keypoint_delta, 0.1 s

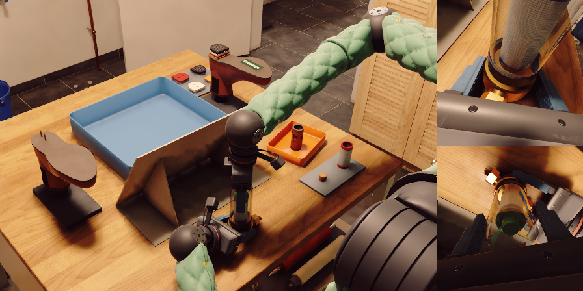R 62 871 942, 0 100 0, -9 0 -100, 70. L 61 972 940, 60 42 68, 75 0 -66, 68. Camera 993, 0 60 80, 100 -1 0

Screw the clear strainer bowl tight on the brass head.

R499500500497501460504501539 L500501500492501506507500493
